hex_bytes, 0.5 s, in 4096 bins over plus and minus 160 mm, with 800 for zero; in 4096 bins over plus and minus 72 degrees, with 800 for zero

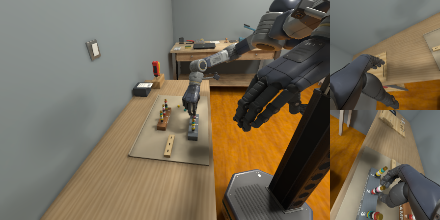R 115 482 700, 2 100 1, -45 2 -89, 18, tips 15 30 124, 23 63 125, 6 64 125, -10 41 66, -21 39 60. L 188 195 261, 0 100 0, 99 0 15, 96, tips 15 12 123, 21 -106 124, 4 -106 125, -13 -107 122, -28 -104 102. Base. Camera 1402, -4 55 84, 100 8 0

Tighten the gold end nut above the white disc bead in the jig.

7EC8297FF7F27F91C9CEE8008008008008008008008008008008008008008008008027FC801800800800000800800800800800800800800800800800800800800800800800800
